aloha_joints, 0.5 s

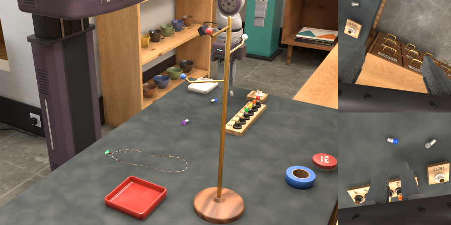R joints -15 58 17 72 0 33 18, 523 -69 71, 0 0 -100, 6 100 0, 22. L joints -5 36 22 75 1 46 20, 528 150 202, 0 -1 -100, -28 96 -1, 94. Torso joints 783. Camera 945 -1073 526, -46 76 -45, 86 51 -1
[-0.079, 0.630, 0.386, 1.317, 0.013, 0.806, 0.350, 1.00, -0.255, 1.004, 0.289, 1.258, -0.007, 0.585, 0.318, 0.24, 0.783]

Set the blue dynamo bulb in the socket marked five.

[-0.079, 0.630, 0.385, 1.316, 0.013, 0.806, 0.350, 1.00, -0.304, 1.014, 0.336, 1.282, -0.010, 0.512, -0.615, 0.24, 0.783]
